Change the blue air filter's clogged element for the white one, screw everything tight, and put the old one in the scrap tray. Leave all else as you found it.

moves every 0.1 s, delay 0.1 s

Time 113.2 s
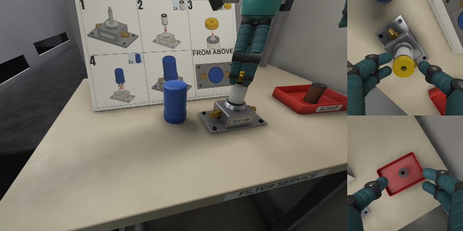C536 R597506337510592537596500472052t500465645i512534647m488534646e628467252 L534528323500600501523499597039t500529645i512472647m488472646e468469286 E500535

L501501500499447500500e503499499
L500500500500446500500
L499499500500447500500
L500500500500446500500
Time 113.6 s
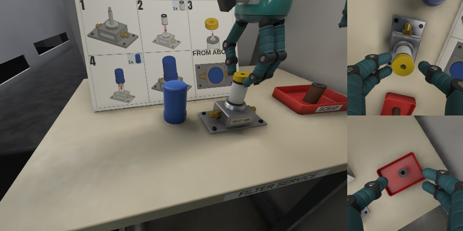C536 R597506337510592537596500472052t500465645i512534647m488534646e628467252 L534528323500600500453500589039t500529645i512472647m488472646e469469286 E500535

L500501500500446500500
L500500500500447500500e500499500
L500500500500447500500
L500499500500447500500
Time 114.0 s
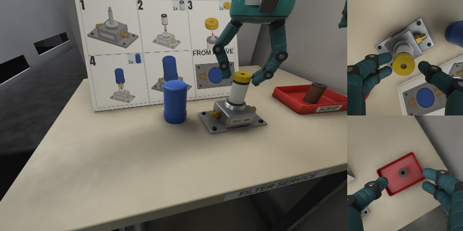C536 R597506337510592537596500472052t500465645i512534647m488534646e628467252 L534528323500600501404499526039t500529645i512472647m488472646e469470286 E500535

L500500500499446499500
L500500500500446499500
L500501500500446500500e501500499
L500500500500446500500
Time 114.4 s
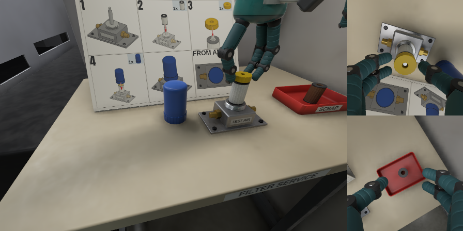C536 R597506337510592537596500472052t500465645i512534647m488534646e628467252 L534528323500600500415500447039t500529645i512472647m488472646e469472286 E500535

L500499500500447500500
L500501500499446500500
L500500500499446500500i500502500m500501501
L501500500500447500500t500498500i500503499m500502500e499500501
